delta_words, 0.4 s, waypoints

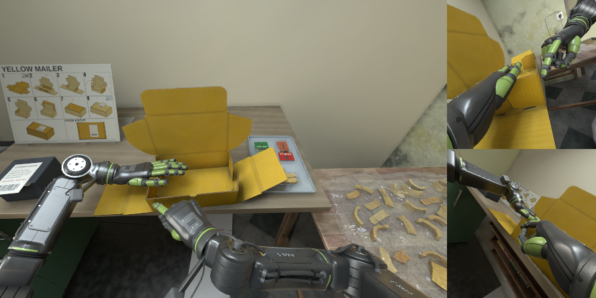R -131 469 247, -40 82 40, -56 -57 61, 0, tips 33 78 94, 29 110 122, 5 40 64, -9 37 59, -22 38 54. L -186 477 344, 55 83 -9, -81 50 -30, 29, tips 55 -104 74, 27 -143 97, 4 -153 102, -17 -145 97, -41 -128 79. Base. Head -3 41. Camera 1355, 0 66 75, 100 0 0

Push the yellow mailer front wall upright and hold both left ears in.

R away 1 tipaway 0i499500500m500500500r500500500l500500500 L left 4 down 10 away 11 tipaway 5 ccw 1 tipleft 2 open 1t501500501i500500499r500500500l499499497 B500500500 E501499
